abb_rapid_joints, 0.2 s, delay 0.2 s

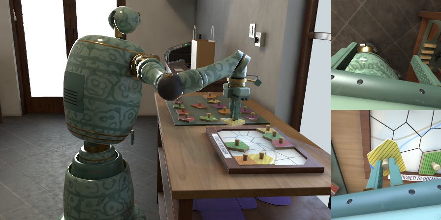R joints 116 124 -84 111 138 -131 58, 243 -610 890, 0 0 -100, -40 -92 0, 14. L joints 0 -1 3 104 34 -107 71, 348 255 491, -1 0 -100, 65 -76 0, 110. Torso joints 172. Base. Camera -758 -1239 1243, 68 68 -28, 71 -70 2
T_ROB_R: MoveAbsJ [116.0,123.7,-84.0,110.7,138.0,-131.3,58.1], vmax, fine, tool0;
T_ROB_R: g_MoveTo 14.3;
T_ROB_L: MoveAbsJ [0.4,-0.8,3.3,104.3,34.4,-106.9,70.8], vmax, fine, tool0;
T_ROB_L: g_MoveTo 110.0;
Set_torso [171.6];
Set_base [0.0,0.0,0.0];

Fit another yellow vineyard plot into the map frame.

T_ROB_R: MoveAbsJ [114.3,131.2,-83.4,105.8,135.1,-129.0,64.8], vmax, fine, tool0;
T_ROB_R: g_MoveTo 0.3;
T_ROB_L: MoveAbsJ [0.3,-0.8,3.3,104.5,34.4,-107.0,70.9], vmax, fine, tool0;
Set_base [0.0,0.1,0.0];
